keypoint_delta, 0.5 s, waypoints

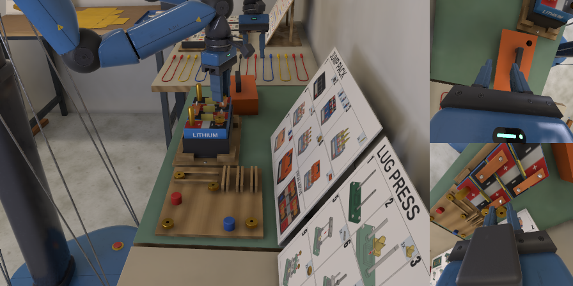R -1 414 948, 1 100 0, 51 0 86, 25. L 110 410 1247, -1 91 -41, -100 0 3, 40. Base. Camera 570, -2 51 86, 100 4 0

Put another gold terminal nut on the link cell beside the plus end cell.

R500518500505500510493500488 L500500500 B500500500
